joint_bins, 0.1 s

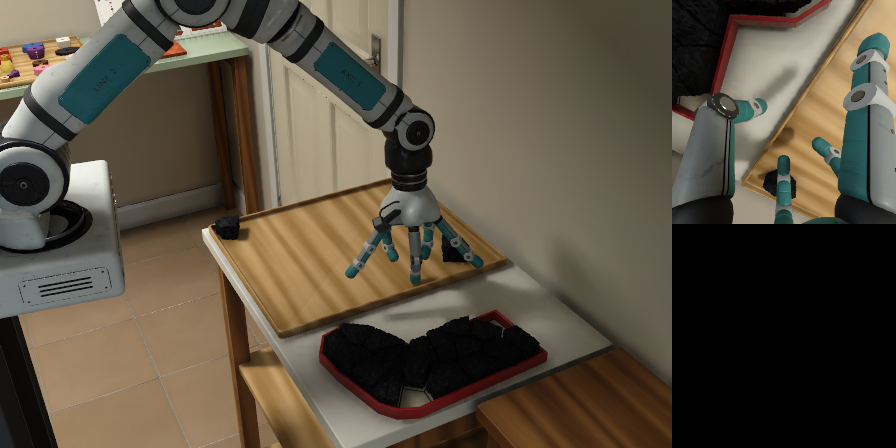R joints 2 42 92 -9 45 -72, 645 -47 76, 1 -11 -99, 24 96 -11, 75, tips 0 -45 147, 108 -35 134, 27 37 146, -27 37 147, -109 -35 132. Torso joints 680. Base. Camera 217 -1089 849, 23 82 -52, 96 -29 -3

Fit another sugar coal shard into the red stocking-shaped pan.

124 140 106 133 139 118 121 128 128 128 128 128 128 128 128 128 128 128 128 128 128 128 128 128 128 128
